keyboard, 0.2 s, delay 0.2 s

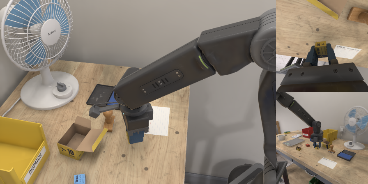R -16 585 497, 0 100 0, -25 0 97, 28. Camera 664, -1 66 75, 100 1 0

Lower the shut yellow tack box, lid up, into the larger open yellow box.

> a41 r12 w5 e6 x2
